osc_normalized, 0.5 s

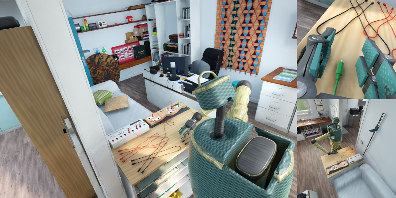R 525 -291 885, 6 94 -32, 100 -6 1, 44. Base. Camera -257 654 1954, 69 -54 -48, -66 -74 -13

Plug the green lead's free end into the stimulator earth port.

[0.001, 0.004, -0.035, 0.015, 0.000, -0.007, 0.21, 0.000, 0.000, 0.000]
